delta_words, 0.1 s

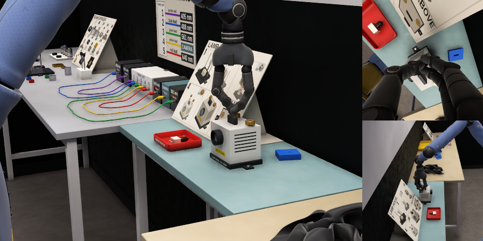R 133 384 1615, 1 100 1, 98 -1 -21, 0, tips 0 -6 176, 15 4 177, -15 3 177. Base. Camera 525, -1 25 97, 100 3 0

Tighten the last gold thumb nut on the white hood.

R right 1 down 5 away 1 cw 30t500518490i500489495m500486495 B500500500
